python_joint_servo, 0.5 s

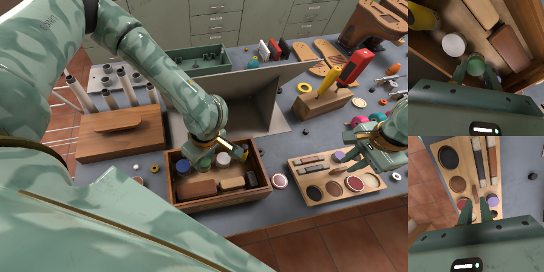R joints 70 33 -75 85 102 -107 -50, 518 -184 85, 0 1 -100, 72 69 0, 18. L joints 97 37 -126 125 89 -72 9, 330 166 60, -2 1 -100, -97 24 2, 41. Torso joints 352. Base. Head 32 57. Camera 121 36 574, 46 28 -84, 52 -85 0
right.servo_j([1.215, 0.571, -1.303, 1.484, 1.784, -1.865, -0.875])
right.gripper.move(0.018)
left.servo_j([1.691, 0.654, -2.203, 2.188, 1.555, -1.262, 0.156])
left.gripper.move(0.041)
torso.move(0.352)
base.move(0.000, 0.000, 0.000)
head.move(0.550, 1.000)

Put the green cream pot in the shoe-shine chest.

left.servo_j([1.673, 0.652, -2.207, 2.176, 1.534, -1.254, 0.154])
left.gripper.move(0.035)
